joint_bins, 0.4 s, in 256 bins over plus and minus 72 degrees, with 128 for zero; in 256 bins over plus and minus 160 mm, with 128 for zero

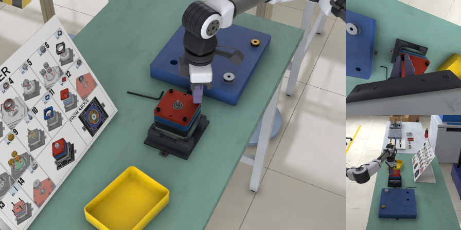R joints 28 99 -83 104 101 -94 38, 680 209 119, 0 1 -100, -64 77 1, 9. Torso joints 614. Camera 203 979 1024, 39 -55 -73, -81 -59 1

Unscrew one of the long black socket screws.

127 124 131 128 124 124 46 0 128
